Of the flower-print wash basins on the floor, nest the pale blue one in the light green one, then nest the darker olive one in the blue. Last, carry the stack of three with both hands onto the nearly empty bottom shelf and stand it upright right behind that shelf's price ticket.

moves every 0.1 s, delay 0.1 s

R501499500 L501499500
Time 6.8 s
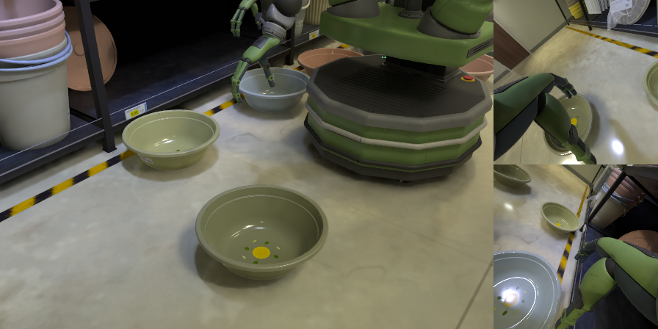C532 R501641760500600500428500430118t515472641i523610644m506610644e531499746 L506627560500600500572500570118t515527641i523390644m506390644e585497576

R501502500 L501502500
R501507500e500509500 L501507500e500509500
R500514500e500516500 L501514500e500515500
R500517500e500519500 L500517500e501519500
R500512500 L500512500
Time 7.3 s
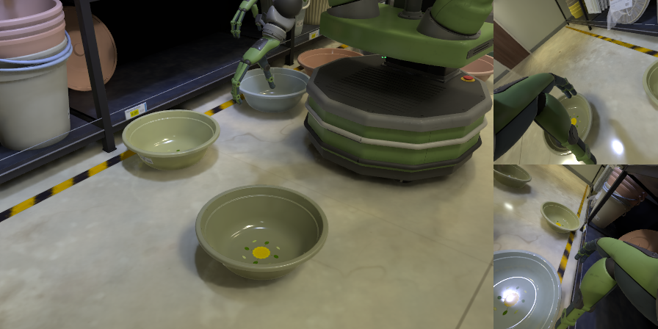C532 R501643760500600500428500430118t515472641i523610644m506610644e531501746 L506629560500600500572500570118t515527641i523390644m506390644e585499576

L500506500
hold
hold
R497506497501503499500t500502501i500498500m500498500 L511502492499503502500t500499501i500502500m500502500
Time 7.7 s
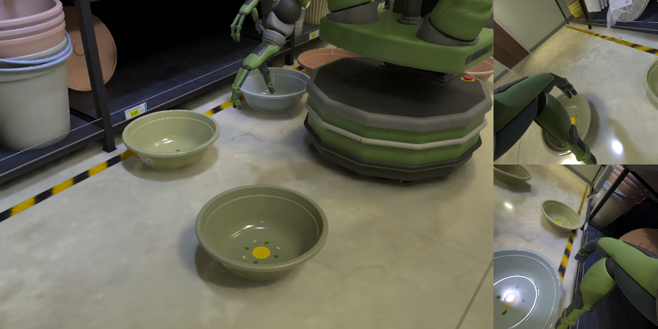C532 R501647760500600500428500430118t515472641i523610644m506610644e531505746 L506632560500600500572500570118t515527641i523390644m506390644e585502575

R493513493501507497500t500507502i500493500m500493500 L521504484499506503500t500494502i500507500m500507500e509494486
R487522488502512494500t500511502i500488500m500488500 L535506475499509504500t500488502i500512500m500512500e518492465
R483528485503516492500t500511502i500488500m500488500 L543508469499511505500t500488504i500512500m500512500e526494445
R479533482504519491500t500508503i500488500m500488500 L548509466498513505500t500486501i500512500m500512500e532497432
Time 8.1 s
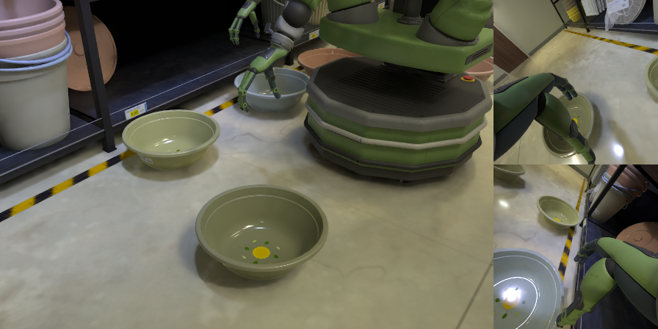C532 R499651758504600501423504436105t515481643i523601644m506601644e529506746 L512634556498600499576503565106t515520643i523399644m506399644e587501572

R477536481505521491500t500510500i500488500m500488500 L551509464498514506500t500490500i500510500m500511500e538501427
R476538480505522490500i500488500m500488500 L552509463498515507500t500495497i500505500m500505500
R476539480505522490500t500504498i500489500m500489500 L552509462498515507500t500501498i500503500m500504500
R476539480505522490500t500504500i500495500m500495500 L552510462498515507500m500501500
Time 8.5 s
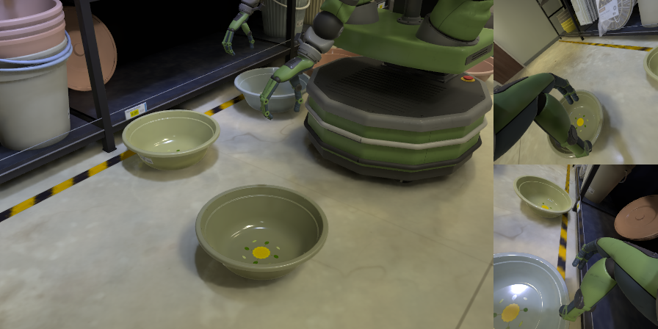C532 R493662753514599504412514454079t515492644i523586644m506586644e524512745 L526637545492600497584509554083t515508644i523410644m506410644e598501552

R476539480505522490500t500507499i500497500m500496500 L552510462498515507500
R477538480505522490500t500510499 L553510462498515506500t500496498i500501500
R478537480505521490500t500507501 L553510462498515506500t500497500
R481533483504519491500i500495499m500497499 L554510462498515506500t500499501i500502500m500501500
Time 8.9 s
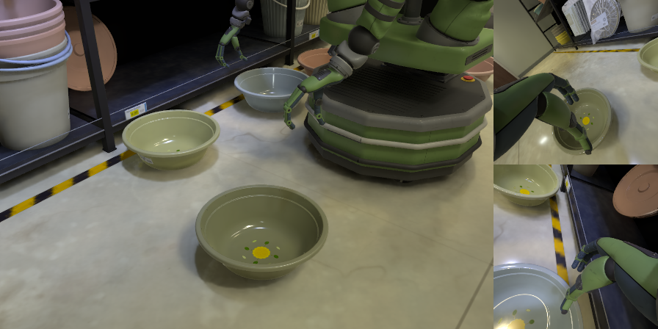C532 R486674747526597504406526476069t515498644i523581644m506581644e516520744 L541640533484599496590516541083t515509643i523411644m506411644e613504532

R484528486504516493500i500499500m500499500 L553510461498515507500t500494502i500506500m500503500
R489518491t500505501i500497500m500498500 L554510461498515507500t500499500i500501500m500501500
R493509495502506498500t500501500i500502501m500501501 L553510461498515507500t500495501i500503500m500502500
Rm500501500 L554510461498515506500t500501499i500496500m500499500
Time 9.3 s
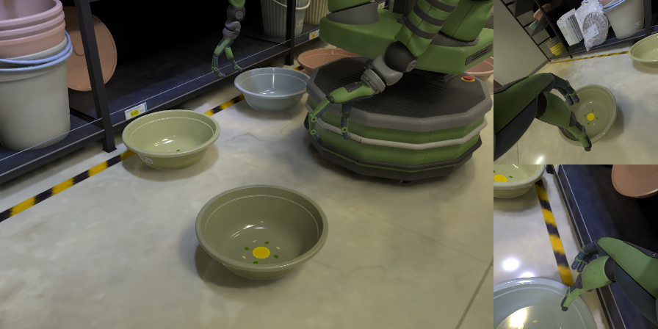C532 R482682743534594502406534492062t515502646i523579644m506579644e506528737 L557643522477597497594523526077t515506644i523415644m506413644e632509518

Ri500502500 L553510461498515506500i500497500
L553510461498515506500
L553510460498514507500m500499500
L549510464498513506500
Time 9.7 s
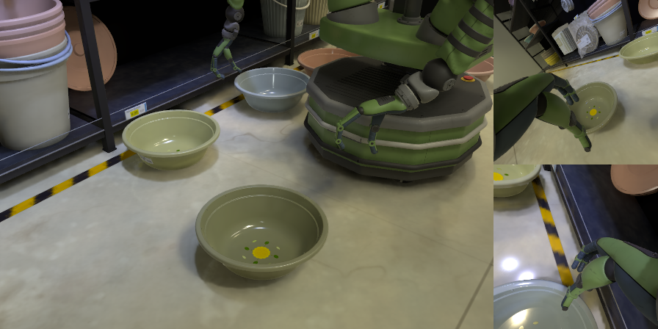C532 R481682742534594503406534493064t515501645i523580644m506580644e504529736 L572646511471596499595529511079t515506644i523412644m506412644e654516508

L543509468498511505500
L531507478499508503500
L518504488499505502500
hold
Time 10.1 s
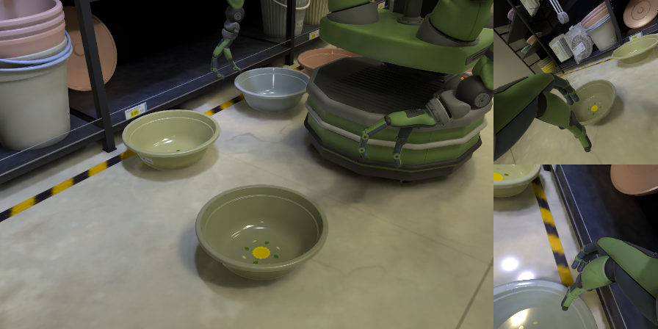C532 R481682743534594503406534494064t515501645i523580644m506580644e504529736 L584648502466594500594534500080t515506644i523412644m506412644e672522505

hold
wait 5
L500498500
hold
hold
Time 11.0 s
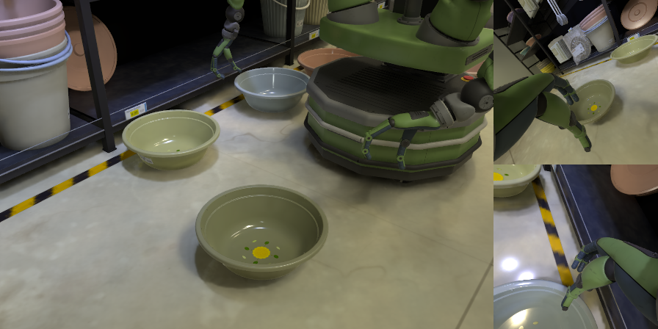C532 R481682742534594503406534493064t515501645i523580644m506580644e504529735 L585649501466594500594534499080t515506644i523412644m506412644e674523505

hold
hold
R504509500t500504500i500495500m500495500
R508519500
R513530500t500505500i500495500m500495500
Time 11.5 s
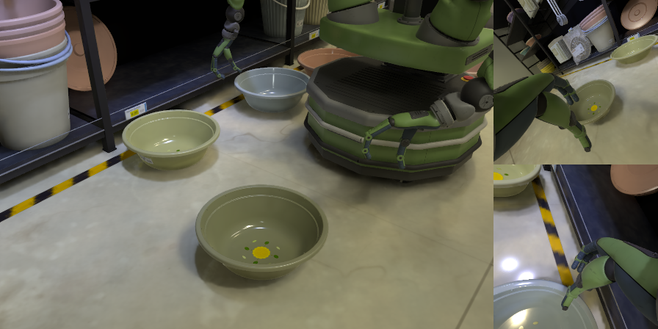C532 R482683743534594503406534494060t515503645i523578644m506578644e504529735 L585648501466594500594534499080t515506644i523412644m506412644e674523505

R515535501t500505501i500495500m500495500
R515534501t499505500i500495500m500495500
R514530502500500500500t499505500i500495500m500495500
R515525501t500505500i500495500m500495500
